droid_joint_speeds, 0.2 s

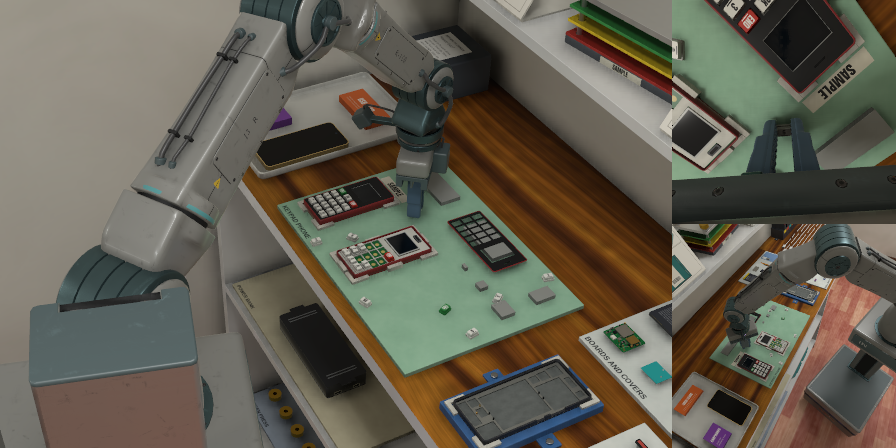R joints 42 54 -7 82 7 45 -117, 476 -433 24, 0 0 -100, 91 -41 0, 13. Torso joints 566. Base. Camera -818 -54 1094, 76 -15 -64, -19 -98 0

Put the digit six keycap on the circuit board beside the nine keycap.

[-0.02, -0.14, -0.03, 0.04, 0.00, 0.10, 0.09, 0.90, 0.000, 0.000, 0.000, 0.00]
